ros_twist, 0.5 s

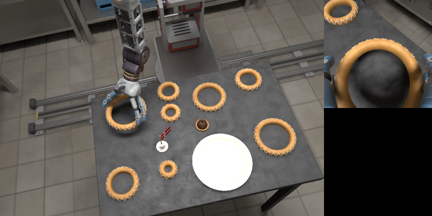R 636 -398 74, 48 -41 -77, -65 -76 0, 126, tips 19 -82 142, 18 82 142, -18 87 139, -18 -86 140. Camera 1222 -245 1075, -49 0 -87, 18 98 -10

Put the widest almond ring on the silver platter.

twist: {linear: {x: 0.002, y: 0.003, z: 0.019}, angular: {x: 0.00, y: 0.00, z: 0.02}}
gripper: {position: 0.126}
thumb: {thumb_x: 0.000, thumb_y: 0.000, thumb_z: 0.000}
index: {index_x: 0.000, index_y: 0.000, index_z: 0.000}
middle: {middle_x: 0.000, middle_y: -0.012, middle_z: 0.002}
ring: {ring_x: 0.000, ring_y: 0.012, ring_z: 0.001}
